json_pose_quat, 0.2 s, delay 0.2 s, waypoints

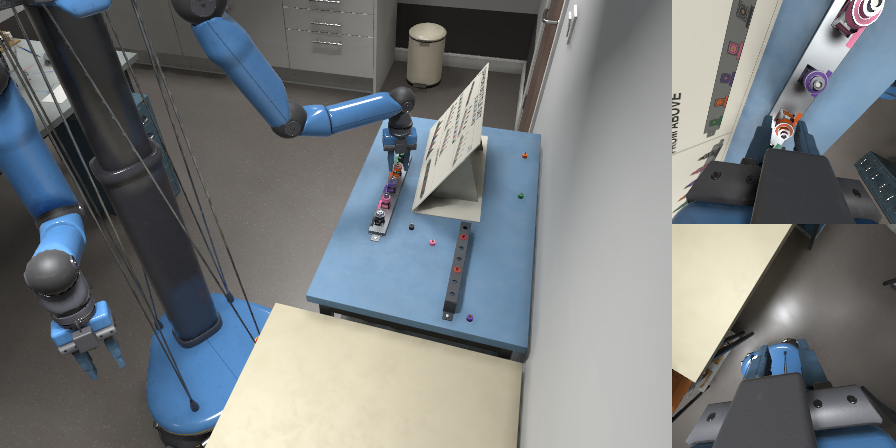R 398 -280 228, 24 -5 -97, -20 -98 0, 40. L 241 655 105, 0 0 -100, -63 -78 0, 33. Base. Camera 1067 -228 1067, -56 43 -71, 64 77 -4
{"right": {"position": [0.398, -0.280, 0.228], "rotation": [0.013, 0.987, -0.100, 0.124], "gripper": 0.040}, "left": {"position": [0.241, 0.655, 0.105], "rotation": [0.001, -0.943, 0.334, 0.001], "gripper": 0.033}, "base": [0.000, 0.000, 0.000]}

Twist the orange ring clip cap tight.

{"left": {"position": [0.240, 0.654, 0.104], "rotation": [0.001, -0.994, -0.108, 0.001]}}
